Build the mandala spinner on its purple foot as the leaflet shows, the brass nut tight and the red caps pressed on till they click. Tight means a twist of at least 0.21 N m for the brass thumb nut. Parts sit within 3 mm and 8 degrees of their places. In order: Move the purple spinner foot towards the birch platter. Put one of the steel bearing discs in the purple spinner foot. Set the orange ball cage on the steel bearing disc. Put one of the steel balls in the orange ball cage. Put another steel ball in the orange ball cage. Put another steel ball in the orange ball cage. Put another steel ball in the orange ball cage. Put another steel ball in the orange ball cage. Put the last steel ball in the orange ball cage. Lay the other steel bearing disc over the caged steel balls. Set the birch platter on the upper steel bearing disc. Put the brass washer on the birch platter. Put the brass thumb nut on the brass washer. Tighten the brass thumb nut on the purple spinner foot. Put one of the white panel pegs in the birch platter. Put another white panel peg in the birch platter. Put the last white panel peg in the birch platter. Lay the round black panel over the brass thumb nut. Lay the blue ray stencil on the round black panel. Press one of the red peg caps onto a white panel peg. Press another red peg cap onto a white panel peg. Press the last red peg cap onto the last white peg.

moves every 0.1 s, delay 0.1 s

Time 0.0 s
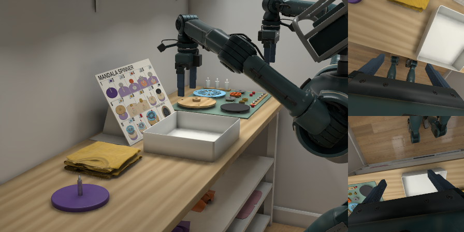C516 R590591731501600499467500406110e663548747 L513600667500600500533500594110e545558601

hold
R500498500 L500498500
R500494500e500494500 L500494500e500494500
R500489500e500488500 L500489500e500488500
R500484500e500483500 L500484500e500483500
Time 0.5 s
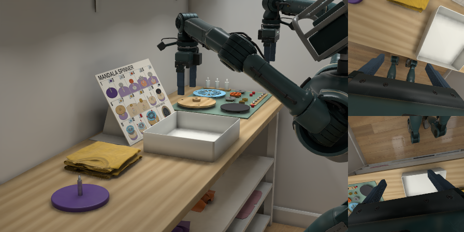C516 R590589731501600499467500406110e663548747 L513598667500600500533500594110e545557601

R500479500e500480500 L500479500e500481500
R500474500e499477499 L500474500e501478501
R500475500e499478499 L500475500e501478501
R500478500e500479500 L500478500e501479500
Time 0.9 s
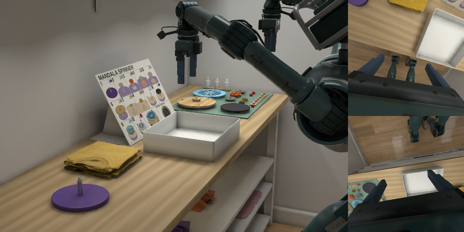C516 R590581731501600499467500406110e663539747 L513590667500600500533500594110e545549601

R500479500e500479500 L500480500e500479500
R500479500e500479500 L500480500e500479500
R500479500e500479500 L500479500e500479500
R500480500e500479500 L500479500e500479500
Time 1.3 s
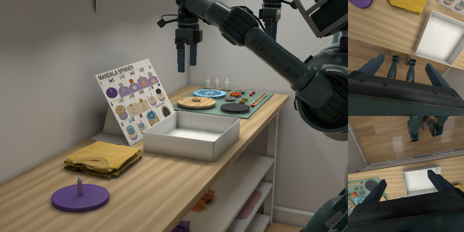C516 R590570731501600499467500406110e662530747 L513580667500600500533500594110e546540602

R500480500e500479500 L500479500e500479500
R500479500e500479500 L500479500e500479500
R500480500e500479500 L500480500e500479500
R500480500e500479500 L500480500e500480500
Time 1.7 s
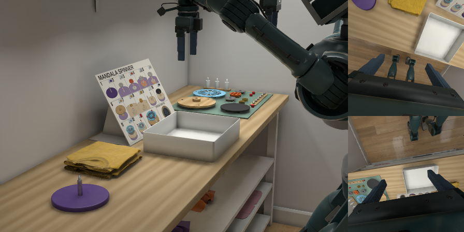C516 R590562731501600499467500406110e662521747 L513572667500600500533500594110e546531602

R500480500e500480500 L500480500e500480500
R500478500e500480500 L500479500e500480500
R500480500e500480501 L500480500e500480500
R500480500e500479501 L500480500e500479500
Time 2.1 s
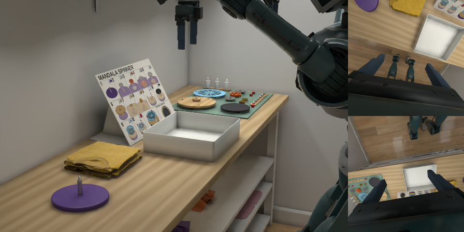C516 R590552731501600499467500406110e662513747 L513562667500600500533500594110e546522602

R500480500e500479500 L500480500e500479500
R500480500e500479500 L500480500e500480500
R500483500e501480501 L500483500e499481499
R500488500e501484502 L500488500e498483498
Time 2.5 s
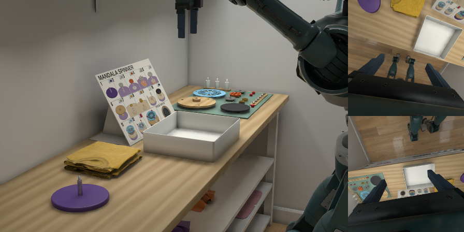C516 R590545731501600499467500406110e662504747 L513554667500600500533500594110e546513602

Re500491502
R500499500 L500499500
hold
hold
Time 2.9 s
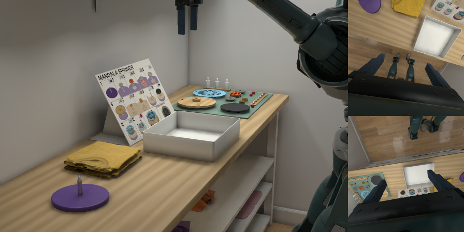C516 R590542731501600499467500406110e663499747 L513552667500600500533500594110e545509601

hold
L500499500
B501501503
B504502510
B508504519
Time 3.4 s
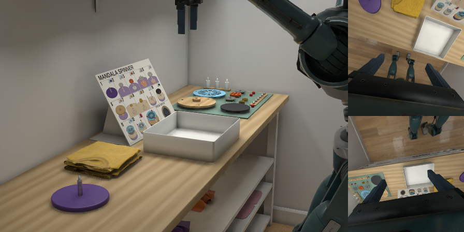C516 R590542731501600499467500406110e662499747 L513551667500600500533500595110e545509601

B512506528
B515509537
B518511545
B521512553
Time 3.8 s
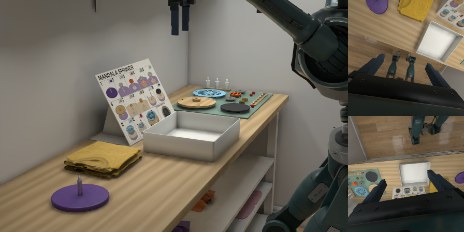C516 R581542727501600499473500404110e649499748 L507551659500600500527500596110e543509593

B524514560
B526516566
B528517571
B530518575
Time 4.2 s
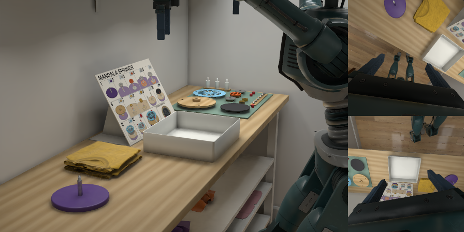C516 R552542712501600499492499400110e618499746 L493551631500600500508500600110e541509575

B532519580
B532520582
B532520583
B533520583
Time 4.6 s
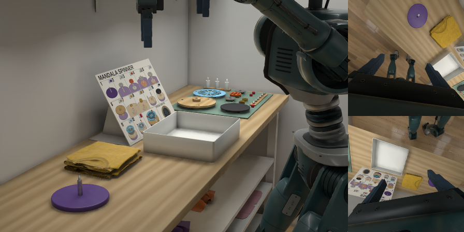C516 R522542687501600500515500401110e579499734 L484551594500600500485500599110e544509550

B533520582
B532520582
B531520579
B530518576
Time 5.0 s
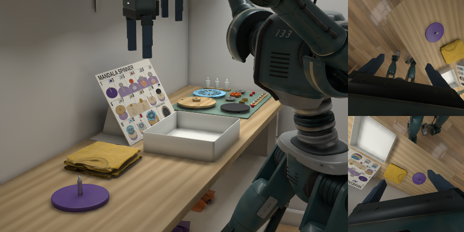C516 R498542653501600500539500408110e541499713 L483551554500600500461500592110e552509526

B528517570
B525515565
B523514559
B521512552
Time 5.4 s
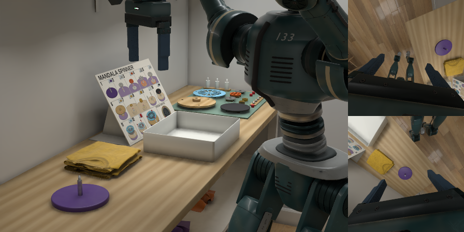C516 R485542620501600500557500418110e514499688 L491551520500600500443500582110e564509507

B518510544
B514508536
B511506527
B507504518
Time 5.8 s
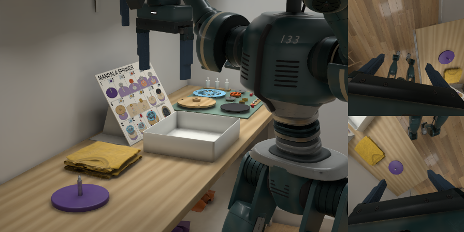C516 R480542597501600501568500427110e500499669 L500551499500600500432500573110e574509496

B504502509
hold
hold
hold
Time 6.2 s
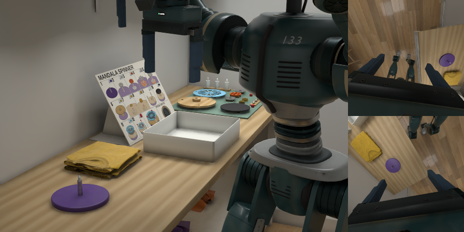C516 R479542592501600501570500429110e496499664 L503551494500600500429500571110e576509494

hold
hold
R497507501500504499460
R494515503499509498460
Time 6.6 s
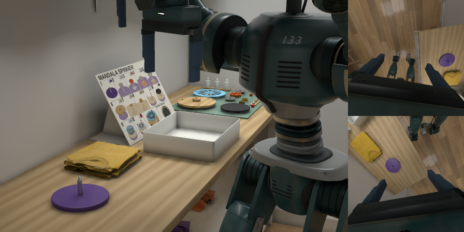C516 R479542592501600500570500429110e497499664 L503551494500600500430500571110e576509494

R490523504499514496460
R489527504498517495460
R488530504498518495460
R488529504499517496461
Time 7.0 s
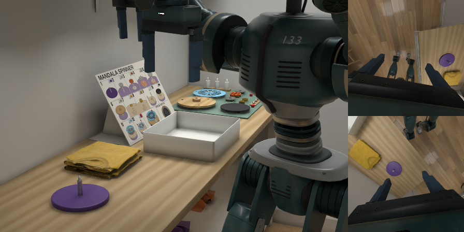C516 R476550593506600498556495417079e494503666 L503551494500600500430500571110e576509494

R488529504499518496500e495509506
R488529504498518495500e495510506
R488529504498518495500
R488529504498517496500
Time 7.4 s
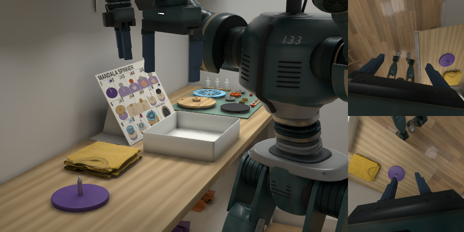C516 R472562595511599495535491407047e491508669 L503551494500600500430500571110e576509494

R488529504498517496500
R488529504499518496500
R488529504499518496500e496508503
R488529504498518495500e496508503
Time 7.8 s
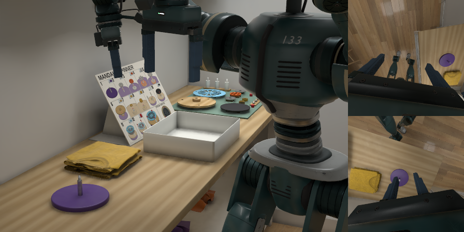C516 R466576597516598488505487401040e488513671 L503551494500600500430500571110e576509494

R487529504498517495500
R487529504499517496500
R488529503499518496500
R488529503498518496500
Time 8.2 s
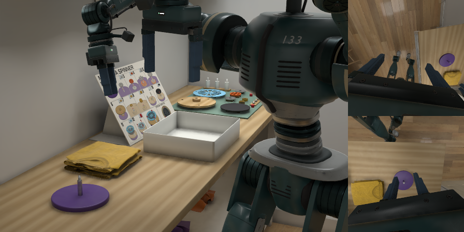C516 R461588598519596481479486403040e486517673 L503551494500600500430500571110e576509494

R488529504498518496500
R487530504498518496500e494508499
R487530504499517495500
R487529503499517495500
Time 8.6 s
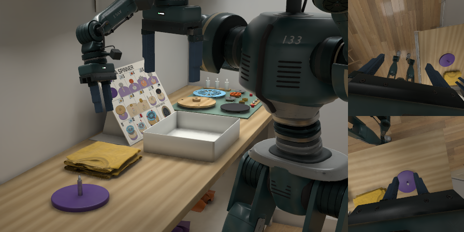C516 R456601600519595474453486413040e483522673 L503551494500600500430500571110e576509494

R487529503498518496500
R487530504498518496500
R487529504498518496500
R487529504499518496500
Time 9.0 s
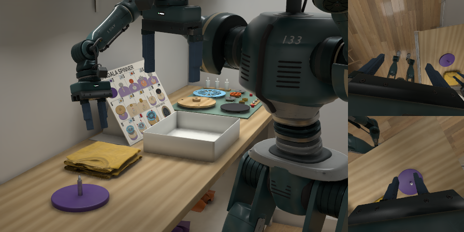C516 R450614601519592467431488429040e480528673 L503551494500600500430500571110e576509494

R487529504499518496500
R486529504498518496500
R486528504498517496500
R486528504498517495500
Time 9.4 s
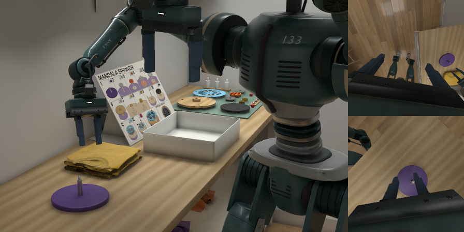C516 R445626603515591460414492450040e477536674 L503551494500600500430500571110e576509494

R485528505499518495500
R485527505499517496500
R487521504499514497500
R490514504499510498500
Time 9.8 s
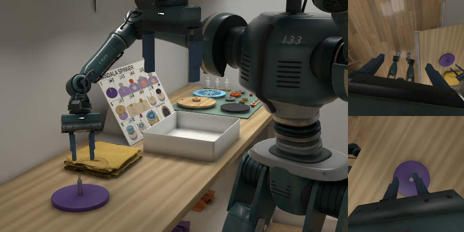C516 R439638605510589455404498474040e475547675 L503551494500600500430500571110e576509494

R494506502
hold
R500500500500500500500
R500500500
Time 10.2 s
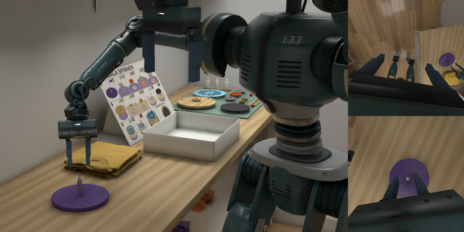C516 R436642606508588454402500482040e476552676 L503551494500600500430500571110e576509494

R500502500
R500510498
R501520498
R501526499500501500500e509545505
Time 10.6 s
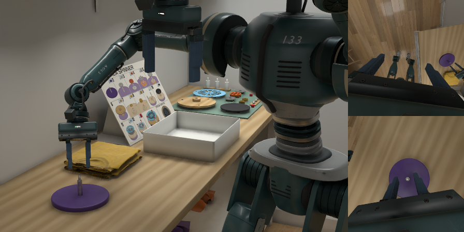C516 R436645605508588454402500482040e476555677 L503551494500600500430500571110e576509494

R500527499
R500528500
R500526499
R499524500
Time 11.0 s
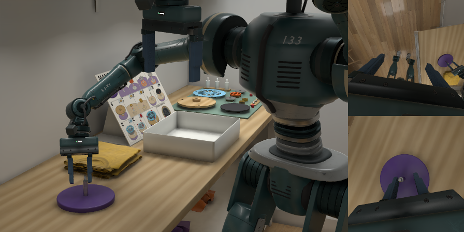C516 R437656605509588453402500483041e480573678 L503551494500600500430500571110e576509494

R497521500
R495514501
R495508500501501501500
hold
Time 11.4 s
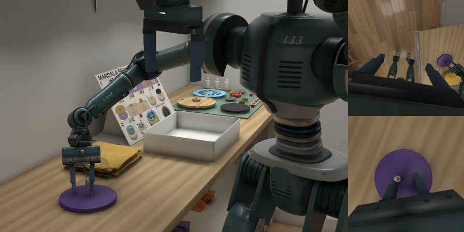C516 R438662605509588454402501482041e481580676 L503551494500600500430500571110e576509494

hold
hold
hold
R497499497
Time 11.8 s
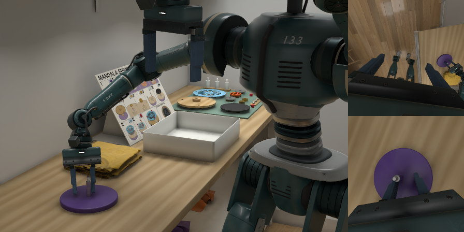C516 R439663605511588455402502481042e481580676 L503551494500600500430500571110e576509494

R503499495
R509500493
R513500494
R509499498
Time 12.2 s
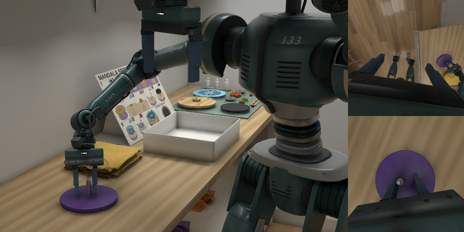C516 R440663603508588454402500483040e481579677 L502551494500600500430500571110e576509494

R503499500
hold
hold
R500500500500500500460
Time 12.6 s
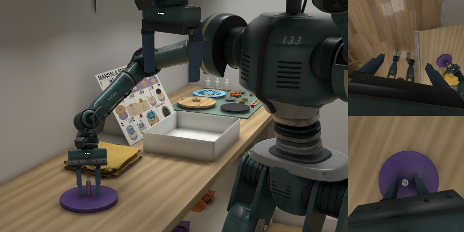C516 R443663603508589454401500483040e481577677 L503551494500600500430500571110e576509494

hold
hold
hold
hold
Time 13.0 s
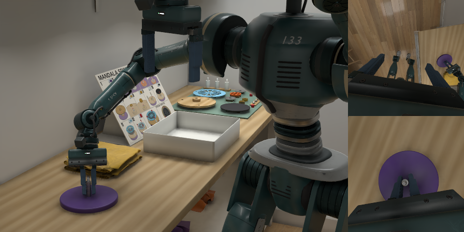C516 R443663603508589454401500483014e481577677 L503551494500600500430500571110e576509494

hold
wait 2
R501487500
R501473498
R502460490499500501500
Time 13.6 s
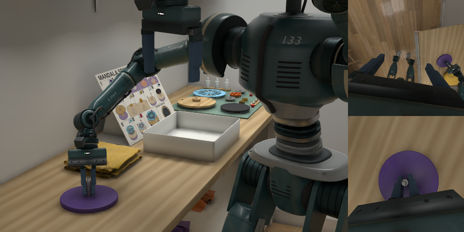C516 R443662603509589455401501483014e481576678 L502551494501600500429500571110e576509494

R502453479
R509455473
R511463467
R514472464
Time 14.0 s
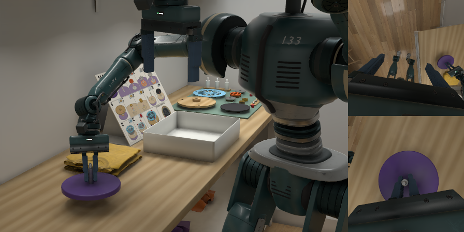C516 R445651599508589455401501483014e478564678 L502551494501600500430500571110e576509494

R516478462
R516478462
R516477462
R516478463
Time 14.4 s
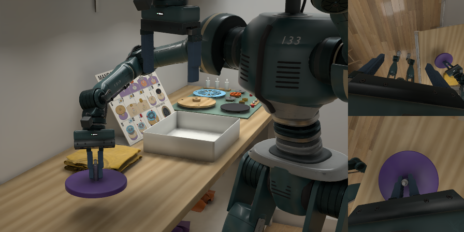C516 R452641582508589455401501483014e478577674 L502551494501600500430501571110e576509494

R517478462
R517478462498500500500
R517478462
R517480463
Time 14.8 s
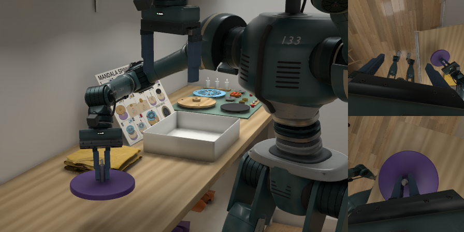C516 R459635566508589455401500483014e475589663 L502551494501600500430501571110e576509494

R517482464
R515487469
R511491476
R506494487
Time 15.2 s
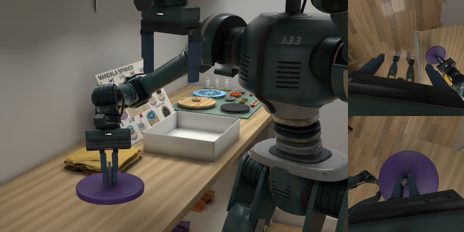C516 R466631551508589455401500483014e473597649 L502551494501600500430501571110e576509494

hold
hold
hold
R501492501
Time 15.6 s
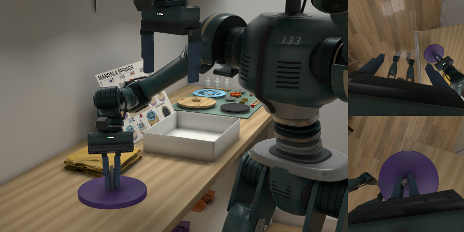C516 R468631547508589454402500483014e473598645 L502551494501600500430500571110e576509494

hold
R501492501
R501491501
hold
R501492501
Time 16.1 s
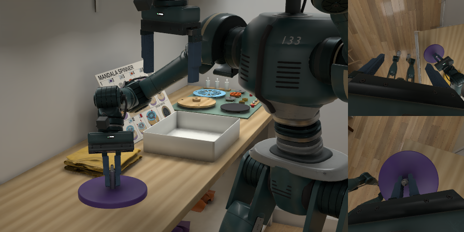C516 R468631547508589454402500483014e473598645 L502551494501600500430500571110e576509494

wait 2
B496497499
B485491495
B472483491
B463477489
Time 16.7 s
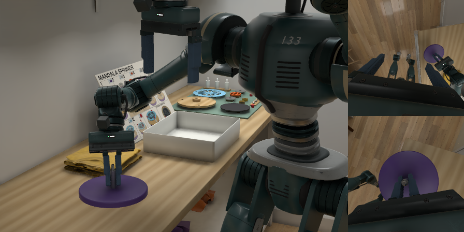C516 R468631549508589454401500483014e474599648 L502552496501600500430500571110e576509497

B462476489
B469481491
B484491495
hold
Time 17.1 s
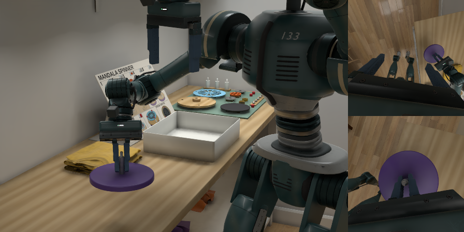C516 R471631572507589454401500486014e480598669 L504551518500600499432501574110e578509514

B501501500
B500500500
B498498499
B496497499
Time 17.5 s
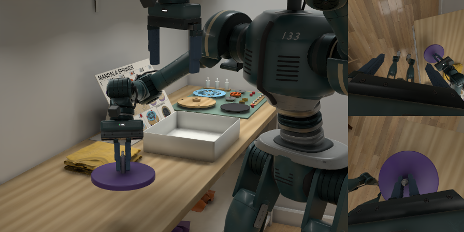C516 R472631572507589454401500486014e480598670 L504552517501600500432500574110e578509515

B495497499
B495497498
B495497498
B494496498
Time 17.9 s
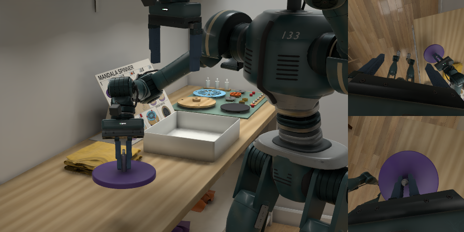C516 R472631575506589454401500487014e481598673 L504551521500600500433500574110e578509517

B493495498
B492495498
B492495498
B492495497
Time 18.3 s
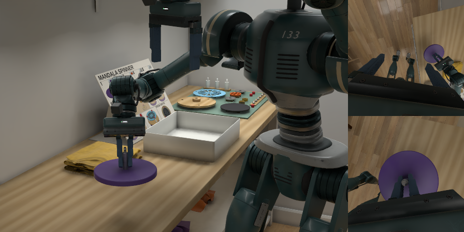C516 R473631579506589454401500487014e482598677 L504551524501600500433500574110e578509521

B492495497
B491495497
B491494498
B491494497
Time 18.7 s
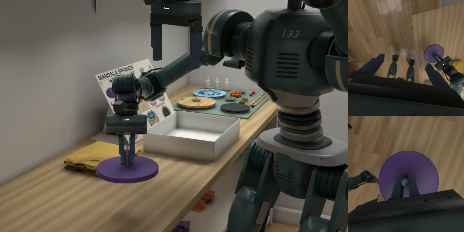C516 R473631583506589454401500488014e484598682 L505551529501600500434500575110e579509525

B491494497
B490495497
B490494497
B491494497
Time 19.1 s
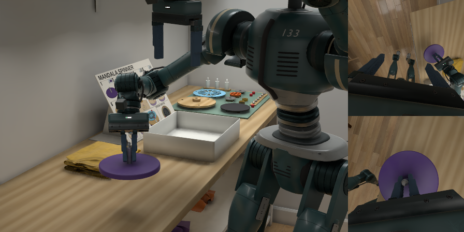C516 R474631590505589454401500489014e486598687 L505551534501600500434500575110e579509530

B492494498
B492495498
B491495497
B491495497
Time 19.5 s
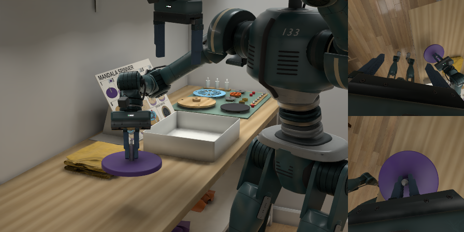C516 R475631595505589454401500490014e488598692 L506551539501600500435501576110e580509534

B492495498
B493496498
B494496498
B495497498
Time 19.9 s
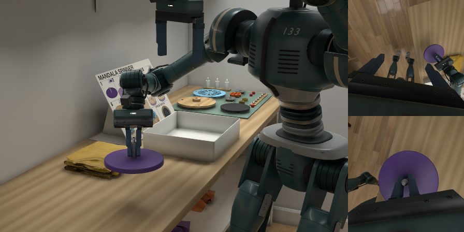C516 R477631599505589454400500491014e489598697 L506551544501600500435500576110e580509538

B495497499
B496497499
B496497499
hold
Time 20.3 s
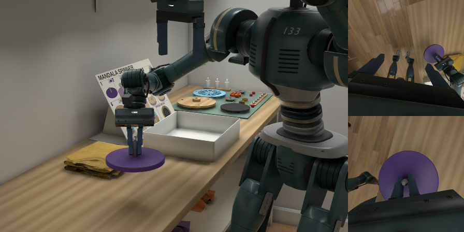C516 R477631602504589454400500491014e490598699 L507551547500600500436500577110e581509540

B498499499
hold
hold
hold
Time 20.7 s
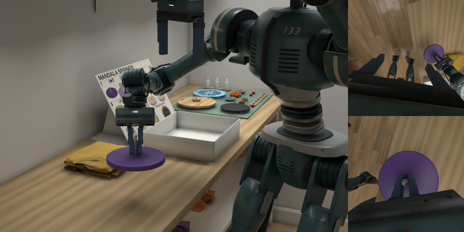C516 R477631603504589454400500491014e491598701 L507551548501600500436500577110e581509541

R501493502
hold
hold
hold
